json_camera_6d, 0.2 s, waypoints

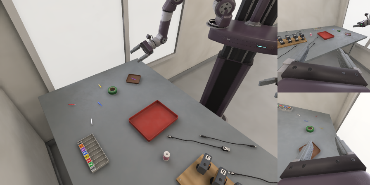R -24 -252 1090, -82 57 -4, -55 -79 27, 75. L 649 -19 782, -98 22 3, -10 -56 82, 94. Base. Camera 1541, 1 -73 -69
{"right": {"position": [-0.024, -0.252, 1.090], "rotation": [-0.123, -0.241, -0.963, -0.553, -0.789, 0.268], "gripper": 0.075}, "left": {"position": [0.649, -0.019, 0.782], "rotation": [-0.196, -0.800, -0.567, -0.098, -0.560, 0.823], "gripper": 0.094}, "base": [0.000, 0.000, 0.000]}

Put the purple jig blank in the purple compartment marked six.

{"right": {"position": [-0.054, -0.251, 1.103], "rotation": [-0.200, -0.240, -0.950, -0.401, -0.865, 0.302], "gripper": 0.071}, "left": {"position": [0.649, -0.019, 0.782], "rotation": [-0.195, -0.800, -0.567, -0.098, -0.559, 0.823], "gripper": 0.094}, "base": [0.000, 0.000, 0.000]}
